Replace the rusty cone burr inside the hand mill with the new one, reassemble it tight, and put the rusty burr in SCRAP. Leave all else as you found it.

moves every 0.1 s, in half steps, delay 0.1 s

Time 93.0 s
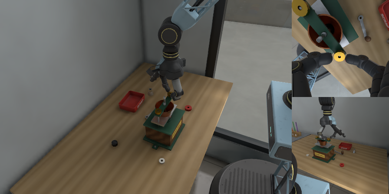C539 R519641430500600500476500597024t500472658i530621661m500519660r470624657e599492409

R501500501500552500500t500504500m500495500
Rt500505500m500501500
Rt500505500
Rt500502500
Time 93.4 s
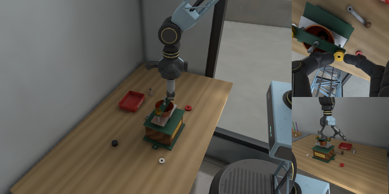C539 R519641431500600500507500600018t500476658i530621661m500517660r470624657e599492408

Rt500501499i500503497m500494498r500499501
R500500500500498500500t500501498i500501499m500492497r500495505
Ri500499501r500493506
R500500500500490500500i500499501m500494498r500493506
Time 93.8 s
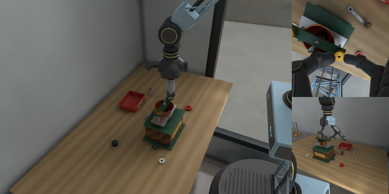C539 R519641431500600500506500600017t500477658i530619662m500516660r470621660e599492408

R499500499500458500500t500503498i500498501m500493497r500495504
R499500499500426500500t500504498i500497502r500494505
R499500499500408500500i500496503m500492496r500494505
R499500499500404500500t500505498i500492505m500491496
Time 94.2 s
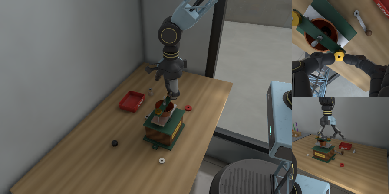C539 R519641431500600500465500594016t500477658i530616664m500516660r470614666e600492410

R500500497500402500500i500492505m500490496
R500500497500402500500t500506497i500492505m500489495r500498501
R500500497500404500500i500492505r500498501
R501500499500404500500i500492505r500497502
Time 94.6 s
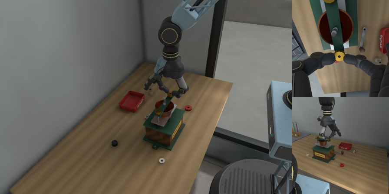C539 R518641430500600500414500550016t500477658i530606671m500517660r470610669e600492413

R501500499500404500500i500492504r500494503
R501500499500404500500
R501502499500404500500i500496502r500495503
R501500499500404500500i500496502r500494503
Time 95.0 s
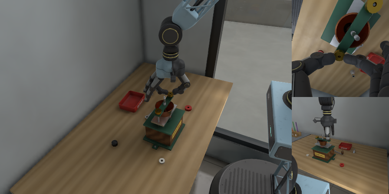C539 R518641430500600500403500477016t500477658i530598675m500517660r470604672e601492417

R501500499500428500500
R501496499500464500500
Rr500496502
hold
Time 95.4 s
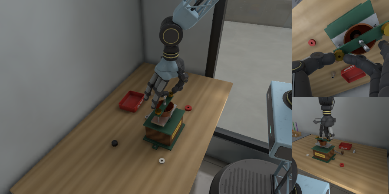C539 R518641430500600500411500454016t500477658i530595676m500516660r470598675e602492418

hold
R501498501
R499494501
R499490501t500505497m500490495r500499500
R499484501500500500500t500505498
